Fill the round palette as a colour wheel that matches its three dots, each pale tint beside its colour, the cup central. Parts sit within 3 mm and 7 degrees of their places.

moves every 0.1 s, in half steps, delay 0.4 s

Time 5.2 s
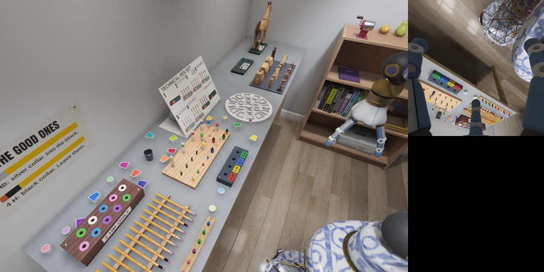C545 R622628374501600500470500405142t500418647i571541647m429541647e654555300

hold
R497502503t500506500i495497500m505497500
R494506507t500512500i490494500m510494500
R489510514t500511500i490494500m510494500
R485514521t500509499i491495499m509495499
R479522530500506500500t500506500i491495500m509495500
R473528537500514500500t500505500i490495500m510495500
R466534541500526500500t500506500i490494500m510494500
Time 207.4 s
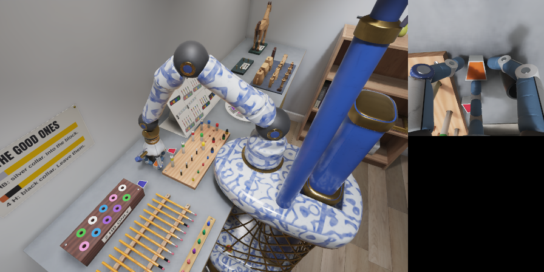C545 R449701406500600500452500588041t500472647i525514647m475514647e491570391

hold
Rt500505500i496497500m505497500
Rt500505500i496497500m505497500
Rt500505500i496497500m505497500
Rt500501500i497499499m503498499
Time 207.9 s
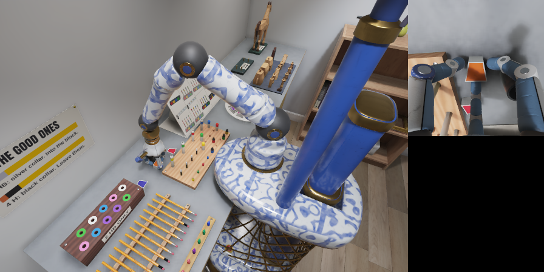C545 R449701406500600500452500588036t500474647i522513647m478513647e491570391

Rt500504497i493496496m507496496
Rt500506497i491495495m509495495
R500490500t500507497i492495496
R500472502
R506444508m507496497
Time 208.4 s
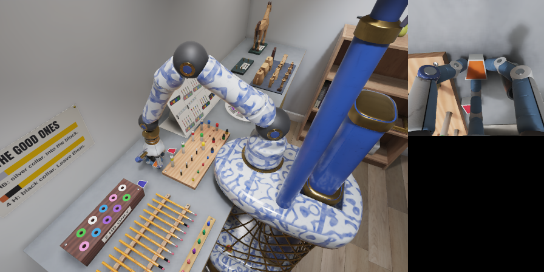C545 R449701406500600500452500588029t500478647i520511647m481511648e491570391

R515418516500504500500
R534412537500510500500
R555416560500516500500
R576434578500522498500
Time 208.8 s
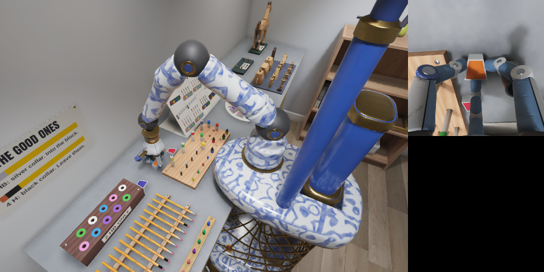C545 R449699406500600500452500588027t500478646i519511646m482510646e493569391

R588456587500528498500
R596476591499532498500
R602490590499536498500
R605496587500538498500
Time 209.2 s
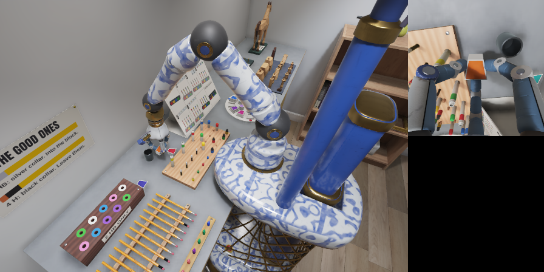C545 R456681414499600500459499591027t500478646i519511646m482510646e506556393

R606500583502538499500
R608500581500538498500
R609500579500538498500i493494497
R609502579500538498500
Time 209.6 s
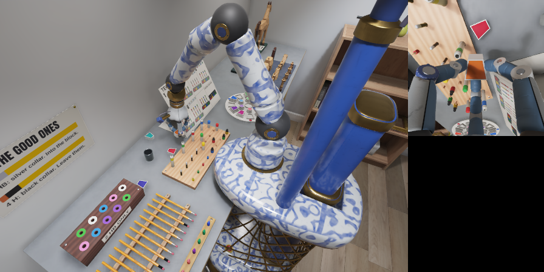C545 R477674433500600499481501598027t500478646i519511646m482510646e518549400

R609502579500538498500
R611502580502538499500
R611502578502538499500
R610502575500538498500
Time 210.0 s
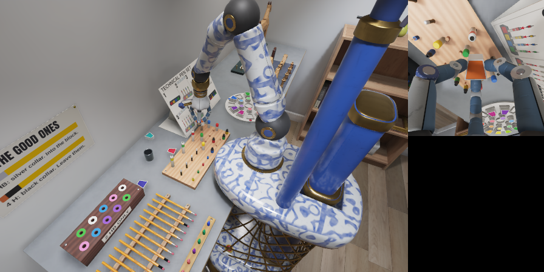C545 R500674451500600500510501599027t500478646i519511646m482510646e525547407

R610502575500538498500
R612502574500538500500
R615502571502538500500
R618502567502538499500
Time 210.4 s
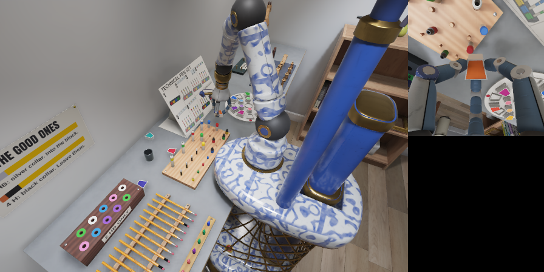C545 R525674468500600500539500592027t500478646i519511646m482510646e531548417

R617502563500538498500
R620506559500536498500
R620512555502532499500
R614526548502528500500
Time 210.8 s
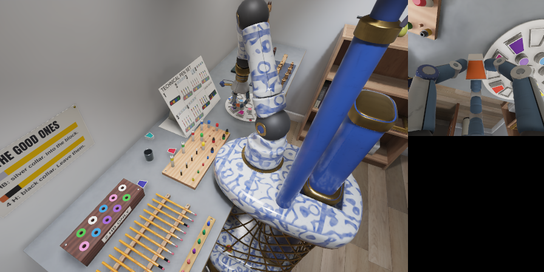C545 R549675484499600500564501577027t500478646i519511646m482510646e537553430

R604544539502524500500
R576558526502516499500
R544566515500510498500
R519558507500506498500
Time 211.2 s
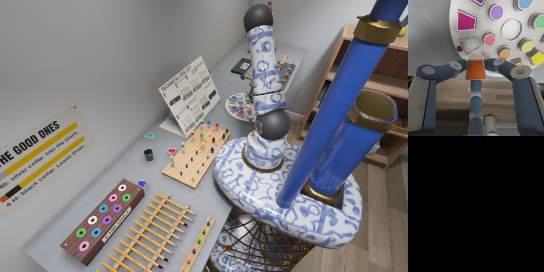C545 R576676498500600499582500557027t500478646i519511646m482510646e546561443

R505544503502502499500
R500524500
Rm506495497
R498500500
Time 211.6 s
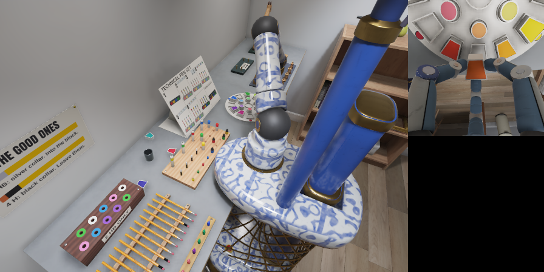C545 R593688504500600499589501545027t500478646i519511646m482510646e555573455

hold
hold
hold
R500504500
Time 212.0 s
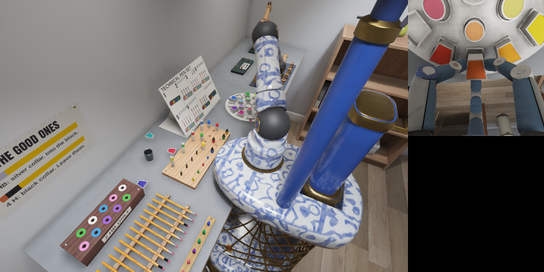C545 R594695504500600500590500544027t500478646i519511646m482510646e557577457

R498510500500502500500
R498514500
R498516500
R500514500
R500510500
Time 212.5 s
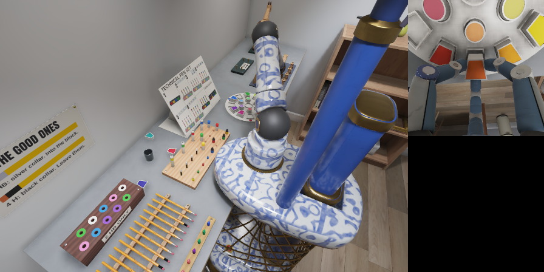C545 R594695504500600500590500544027t500478646i519510646m482510646e557577457

hold
hold
Rt500505498i495496498m504497498
Rt500502499i498498499m502499499
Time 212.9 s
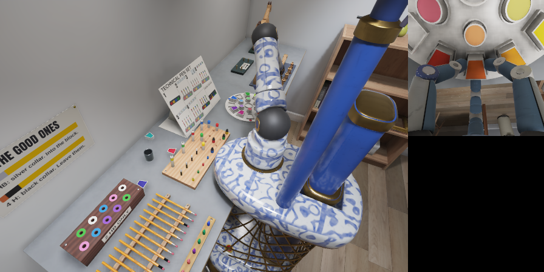C545 R593699504500600500590500544027t500478646i519510646m482510646e557579458

Rt500499500i501500500m499500500
Rt500499500i501501500m499501500
Rt500498500i502501500m498501500
Rt500498500i502501500m498501500
Rt500497500i502501500m498501500
R500500500t500499500i502501500m497502500
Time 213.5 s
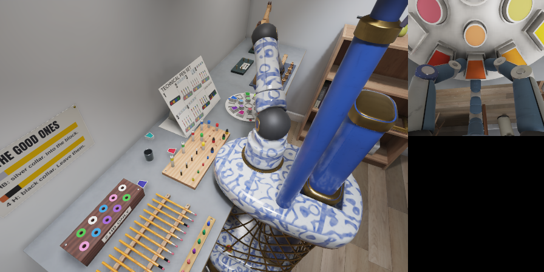C545 R593699504500600500590500544029t500476647i520511646m481510647e557579458

R500498500
R500482500i501501500
R497462497m499501500
R473448483500498500500
R444442466500496500500e454446458
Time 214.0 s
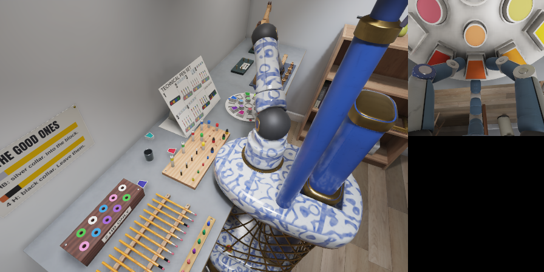C545 R593699504500600500590500544035t500473647i522512647m478512647e557579459

R416454445498492500500
R395474430498486500500
R387484424498482500500
R385486421498480501500
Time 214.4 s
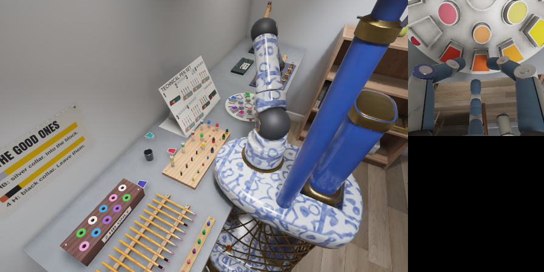C545 R589690502500600501590500545037t500474647i523513647m477513647e555574455

R387486422498476501500
R387488422498474500500
R385488423498474500500
R386488426498474501500
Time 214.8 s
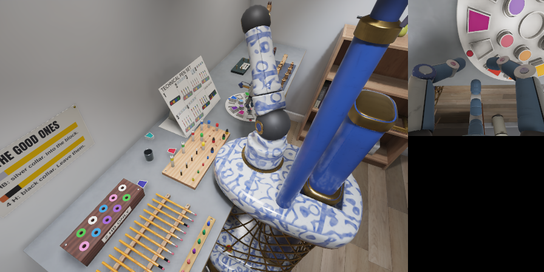C545 R567684487500600501584499554037t500474647i523513647m477513647e542561442

R384488427498472501500
R381488431500472502500
R380488434500474502500
R379488440498474501500
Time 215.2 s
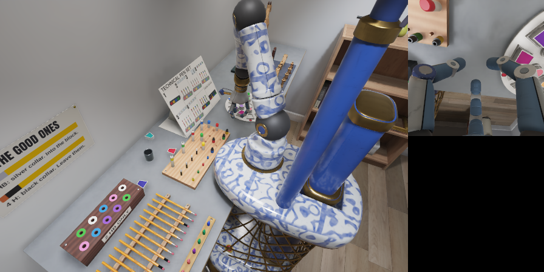C545 R542681470501600501572499569037t500474647i523513647m477513647e533552426

R377488448498474500500
R373488453500474500500
R370488461500472502500
R368490468498472501500
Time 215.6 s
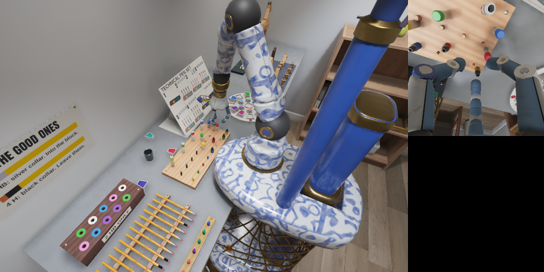C545 R516679455500600501556499583037t500474647i523513647m477513647e526548412

R365490480498474501500
R365490490500474502500
R364496503499476504500
R368506512499478504500
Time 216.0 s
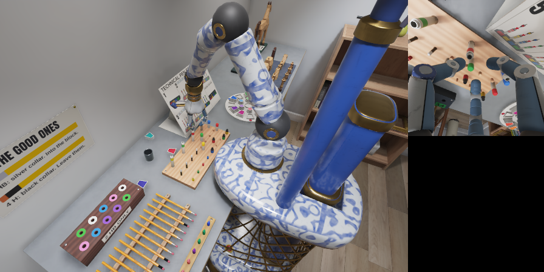C545 R488676445501600501538499592037t500474647i523513647m477513647e517550402

R378526520500480502500
R395546524500482502500
R429562522499488504500
R461566515501494504500
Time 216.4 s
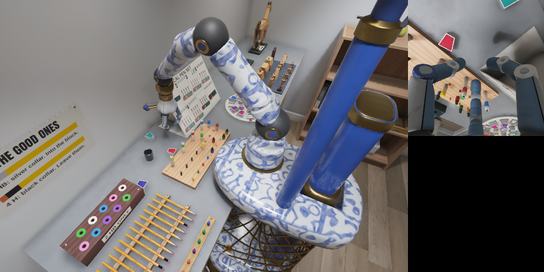C545 R458675443501600500520500598037t500474647i523513647m477513647e505558400

R483554510501496502500
R496538507
R501520504
hold
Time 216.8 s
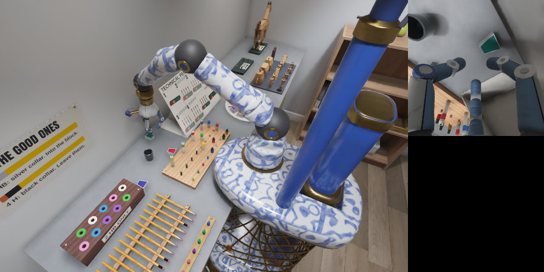C545 R438686447501600499509500600037t500474647i523513647m477513647e491574405

hold
hold
hold
R500506502t500498500i501501500m499501500
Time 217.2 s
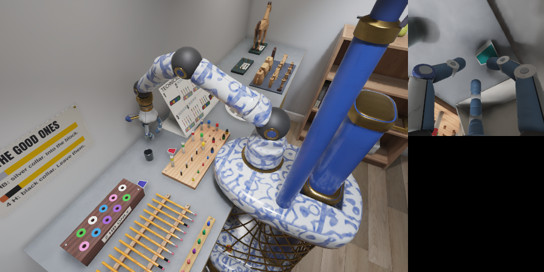C545 R437693448501600500507500600037t500474647i523513647m477513647e488581407

R500514502
R500520502m499501500
R500524500
R500520500
R502514500
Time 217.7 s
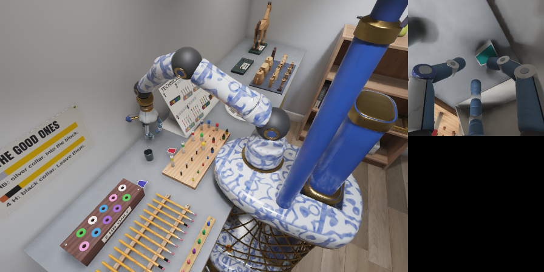C545 R437694448500600500507500600038t500473647i523514647m476513647e488581408

R505506497
R510502492i501500500
R515502489
R517502490
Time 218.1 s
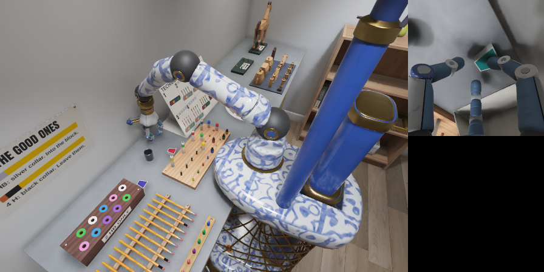C545 R437698448500600500507500600040t500472647i524514647m476514647e486584409

R516502492
R512502493i501501501
hold
hold
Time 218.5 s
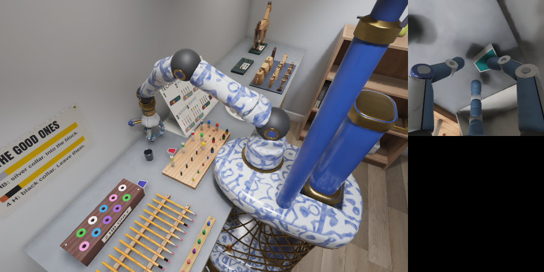C545 R439699447500600500507500600040t500472647i524514646m476514647e487582408

hold
hold
Ri502501502
hold
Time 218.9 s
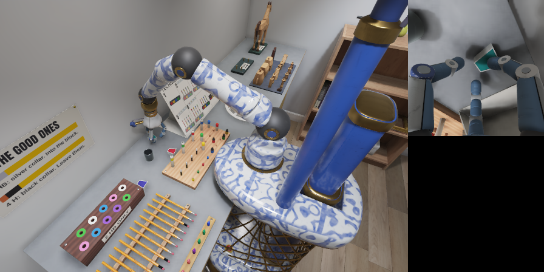C545 R441698445500600500507500600040t500472647i524514646m476514647e488580407

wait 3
R502496500
R500490500
R495488503i501500500
R490488508i499499499
R483494512500498500500
R476502515500496500500
R481510512
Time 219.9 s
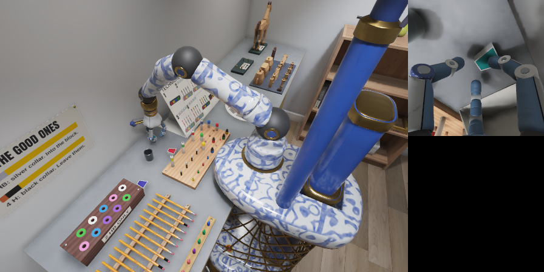C545 R441697445500600500507500600041t500472647i525515648m476514647e488580407

R490514506500498500500
R498518501
R498518500
R500514500
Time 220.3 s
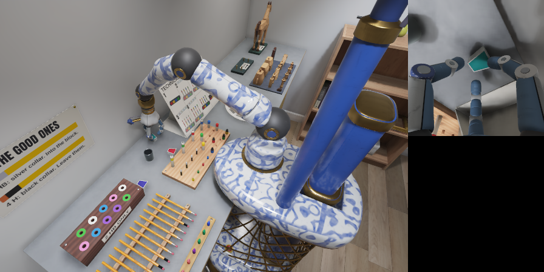C545 R438696448500600500506500600040t500472647i525514647m476514647e487582408

R500508500
hold
hold
R500500500
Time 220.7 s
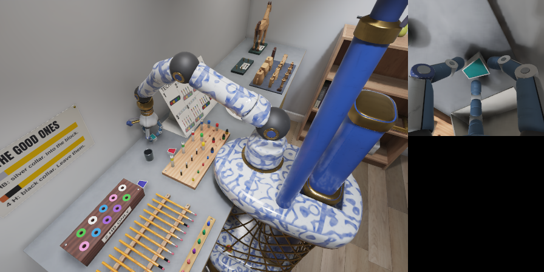C545 R436700449501600500505500600040t500472647i525514647m476514647e485586409

hold
Rt500503500i497498500m503498500
Rt500505500i495497500m505497500
Rt500505500i495497500
Rt500505500i495497500m505497500
Rt500505500i495497500m505497500
